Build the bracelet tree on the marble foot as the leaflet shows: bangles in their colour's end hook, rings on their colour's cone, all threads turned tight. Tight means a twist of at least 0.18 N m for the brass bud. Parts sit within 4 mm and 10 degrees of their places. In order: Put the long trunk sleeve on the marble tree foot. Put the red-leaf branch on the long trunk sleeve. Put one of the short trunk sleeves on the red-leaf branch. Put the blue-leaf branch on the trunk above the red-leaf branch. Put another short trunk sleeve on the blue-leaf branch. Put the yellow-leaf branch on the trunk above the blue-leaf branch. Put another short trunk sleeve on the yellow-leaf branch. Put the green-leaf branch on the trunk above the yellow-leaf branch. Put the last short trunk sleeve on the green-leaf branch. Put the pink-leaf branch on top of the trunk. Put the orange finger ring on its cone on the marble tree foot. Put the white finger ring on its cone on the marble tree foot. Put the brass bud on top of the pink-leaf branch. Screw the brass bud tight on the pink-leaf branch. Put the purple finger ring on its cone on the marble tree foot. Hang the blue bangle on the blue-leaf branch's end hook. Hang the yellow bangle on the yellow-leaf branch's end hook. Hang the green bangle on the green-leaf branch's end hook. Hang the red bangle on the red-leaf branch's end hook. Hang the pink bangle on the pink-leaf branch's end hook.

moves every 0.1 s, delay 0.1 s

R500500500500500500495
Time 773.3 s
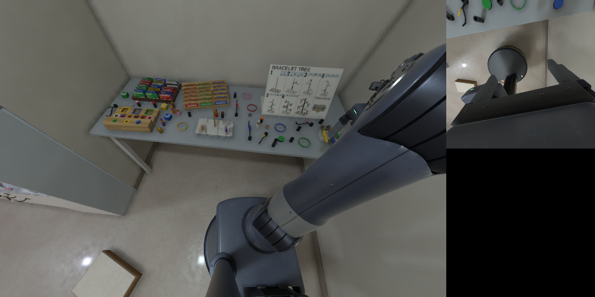C558 R613609331500600500600500501110e554526275

R497504503501498500500
R493510508504495500491
R488518515507491500500
R483525520509488501491
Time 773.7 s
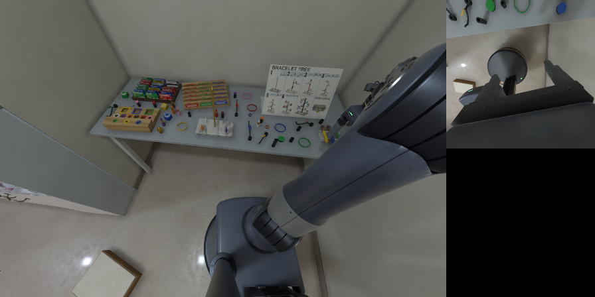C558 R610613334499600506600500508098e553526276

R481529523509486502500
R480531525510485502491
R479531525511484503500
R478531524511484503491
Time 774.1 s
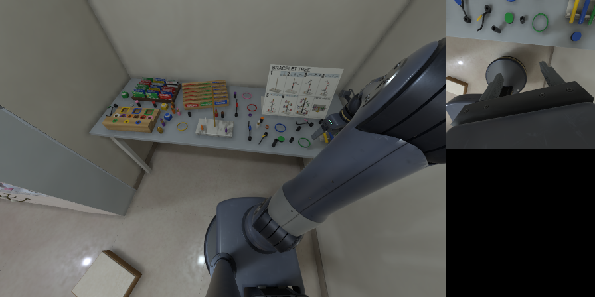C558 R602625344495598518596500527080e555527278

R478531524510485504500
R479530524510485505490
R479530524510485505500
R478530524509485506491
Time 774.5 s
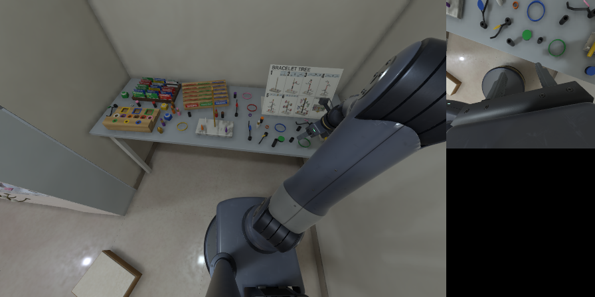C558 R593639354483594530587500549062e560530286

R477530523509485506500
R477530523509485507491
R478529522508485507500
R479529522508485507495
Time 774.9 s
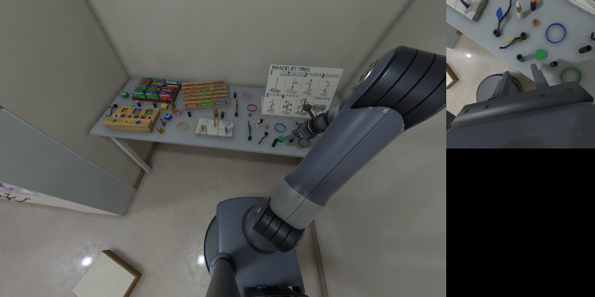C558 R582654366464586536572501570044e569539301

R481524518507487507500
R485518513505491506500
R492510507503495503500
R497504503
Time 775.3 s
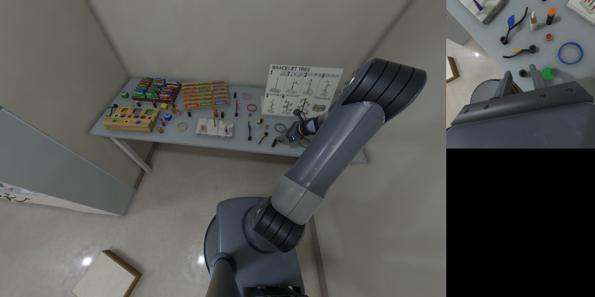C558 R576662372452580536560500580040e574547310

R499500500500499500500
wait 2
R500500500
hold
R499501499
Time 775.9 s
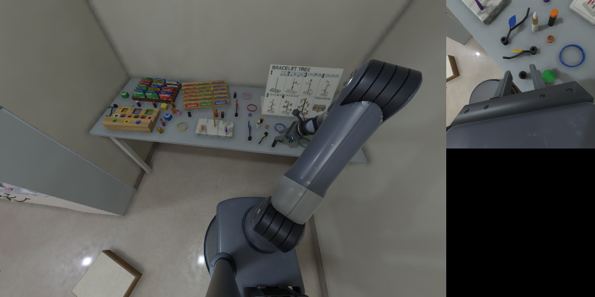C558 R575663373452580536560500580040e574547311

R500508498
R500516498
R500520498
R500521499
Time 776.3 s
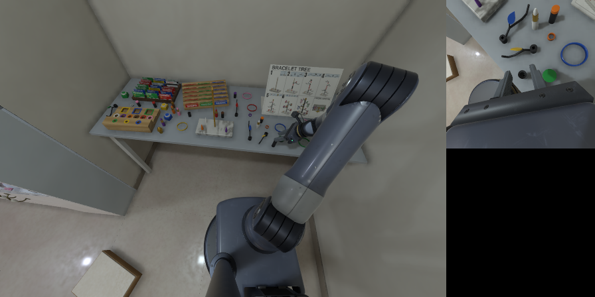C558 R575668372452580536560500580040e577551314

R500521499
R500517499
R500509500
hold
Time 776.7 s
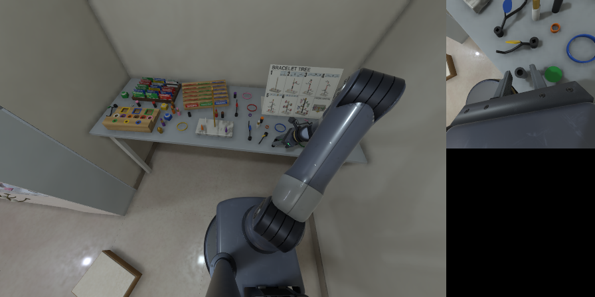C558 R575675372452580536560500580040e579555317

hold
R500499499501500500475
hold
hold
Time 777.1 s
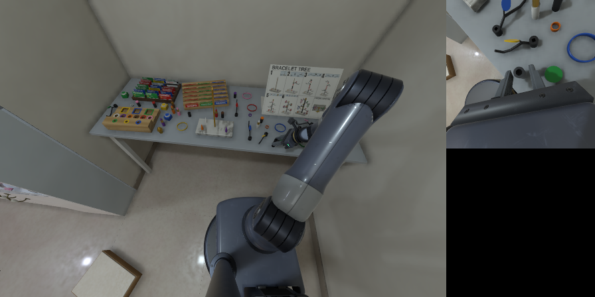C558 R575676372452580536560500580032e579556317

hold
hold
hold
R499499499500500500495
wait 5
R500498500500500500504
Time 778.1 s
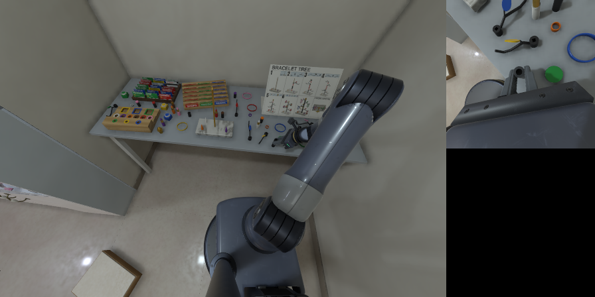C558 R575676372452580536560500580019e579555317

R500488500
R501476499
R504463497
R509454495
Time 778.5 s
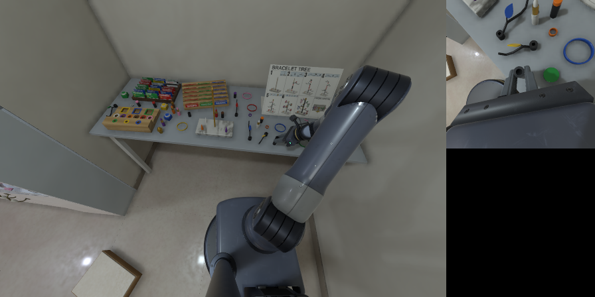C558 R576666372452580536560500580019e576549312

R517452492
R524453490500499501500
R526456489500498501500
R525459489
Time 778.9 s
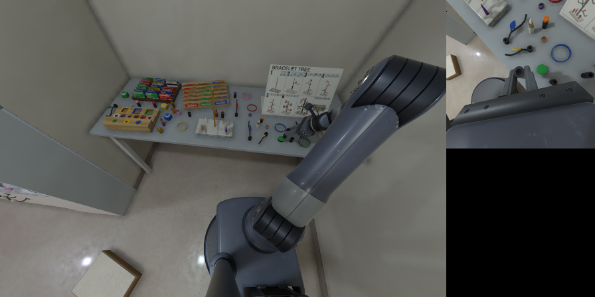C558 R585646368451580536559500581019e574541301

R520466491
R515475494500499500500
R507487497
R502496499
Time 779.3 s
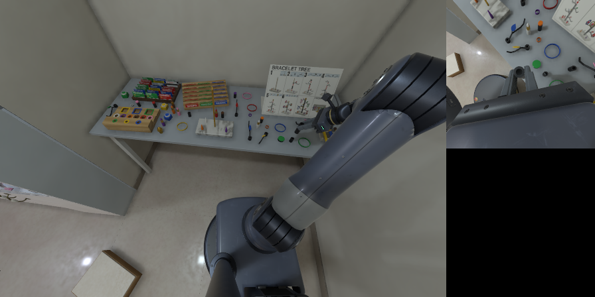C558 R592635365451580535558500582019e573538296

hold
hold
hold
B502504500
B507512500
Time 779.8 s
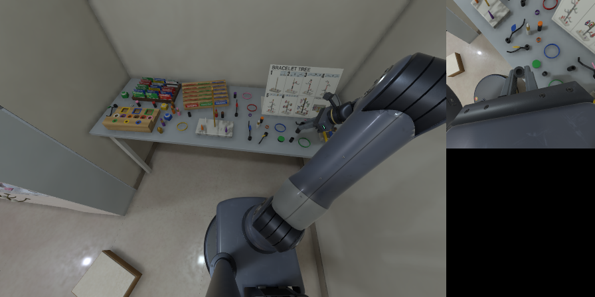C558 R592635365450579535558500582019e573538296

B512520499
B517528499
B521535499
B524541499
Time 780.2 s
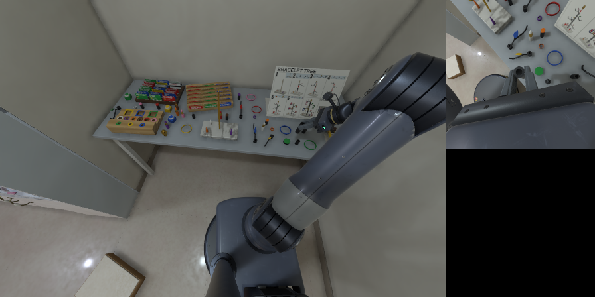C558 R592635365450579535558500582019e575538295

B527546498
B530551498
B533556498
B534557498
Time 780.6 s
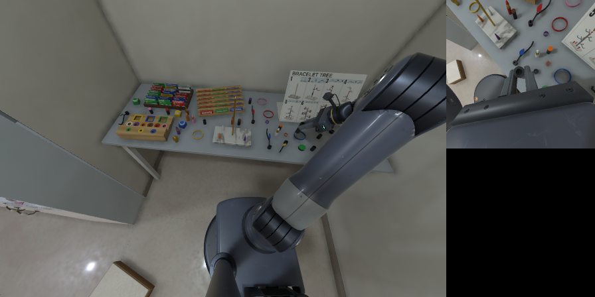C558 R592635365451579535558500582019e576538294

B535558498
B534558498
B533557498
B532554498
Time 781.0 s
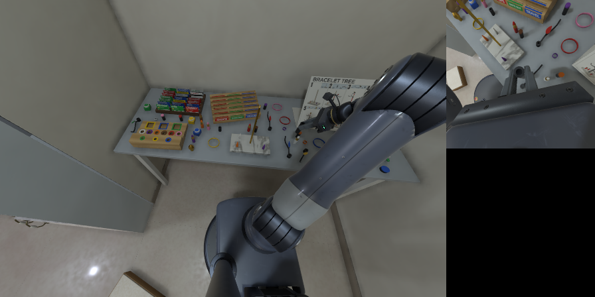C558 R592635365451580535558500582019e573538296

B530551498
B527546499
B524540499
B521534499
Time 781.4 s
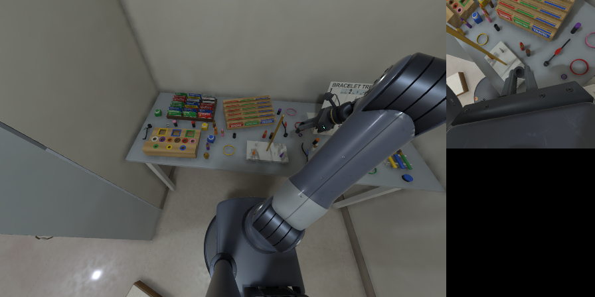C558 R592635365451580535558500582019e576538295

B516528499
B511519499
B507511499
hold
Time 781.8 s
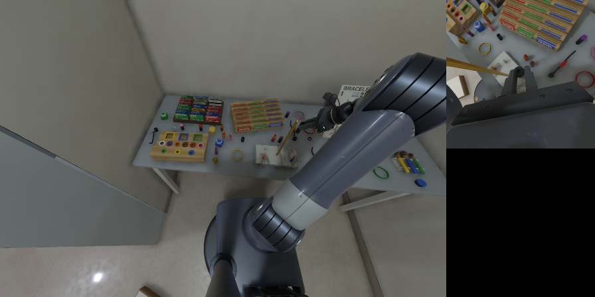C558 R592635365451580535558500582019e574538295

hold
hold
hold
hold
R497488497
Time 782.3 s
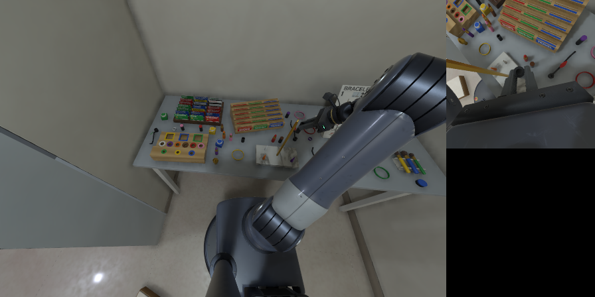C558 R592635365451580535558500582019e573538296

R493475495500499500500
R489462493500498500500
R487453492500498500500
R486449490500498500500
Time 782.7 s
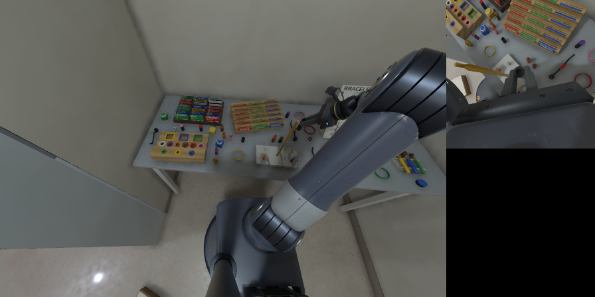C558 R589622363450580534556500583019e566532289

R486447490500498500500
R485446490500498500500
R484449489500498501500
R480460487500497501500
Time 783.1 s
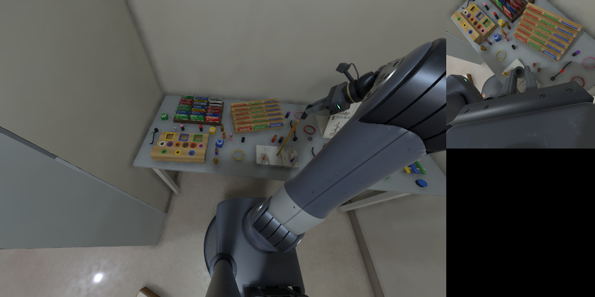C558 R583602360450580533554499584019e558528282

R478474486500497500500
R482496489500497500500
R489513492
R495513496
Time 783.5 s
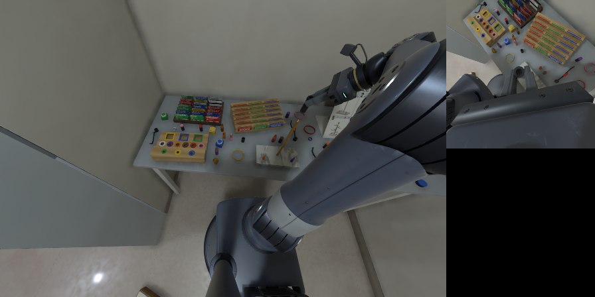C558 R575592354448580531551499586019e550525274

R498505499
R500502500
hold
hold
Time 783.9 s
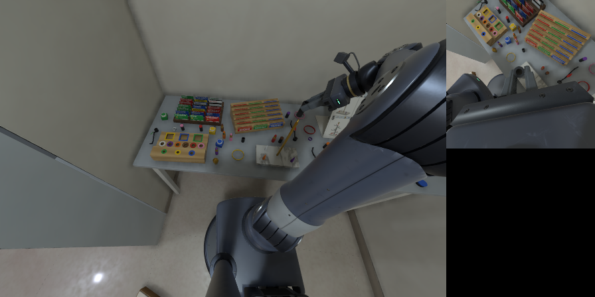C558 R574595353448580531551500586019e550525274

hold
hold
R503505498499500500500
R506511497499500501500
R505514498
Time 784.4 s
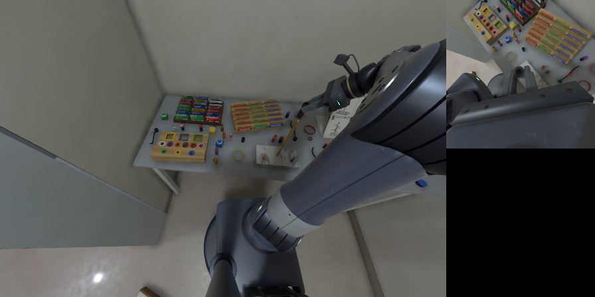C558 R575596353448580530551500586019e551525275

R502515499
R500515500
R500516500
R500517499
